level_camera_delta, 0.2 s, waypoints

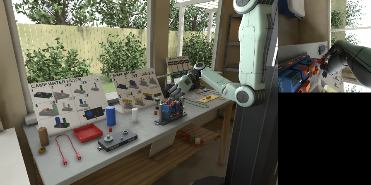R 183 336 979, -69 69 22, -35 -6 -94, 1, tips 20 42 148, 21 70 150, 8 54 76, -13 52 68. Base. Camera 481, 0 28 96, 100 1 0

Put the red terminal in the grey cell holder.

R500502500501500500499t502513496i502488496m500500500r500500500 B500500500
